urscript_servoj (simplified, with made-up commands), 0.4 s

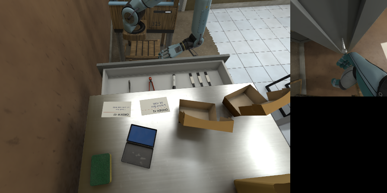R joints -69 45 3 127 -37 76 136, 438 145 -6, -18 -67 -72, 75 -57 34, 46, tips 15 16 124, 21 77 126, 4 78 126, -12 78 122, -27 80 109. Torso joints 474. Camera 1126 43 702, -48 -2 -88, -3 100 -1
servoj([-1.2108, 0.7796, 0.0525, 2.2149, -0.6403, 1.3331, 2.3729])
rq_move(132)
set_thumb([0.015, 0.016, 0.124])
set_index([0.021, 0.077, 0.126])
set_middle([0.004, 0.078, 0.126])
set_ring([-0.012, 0.078, 0.122])
set_little([-0.027, 0.080, 0.109])
set_torso([0.474])

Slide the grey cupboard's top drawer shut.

servoj([-1.0811, 0.8228, -0.0411, 2.0426, -0.7824, 1.3609, 2.2001])
rq_move(131)
set_index([0.023, 0.079, 0.126])
set_middle([0.004, 0.078, 0.125])
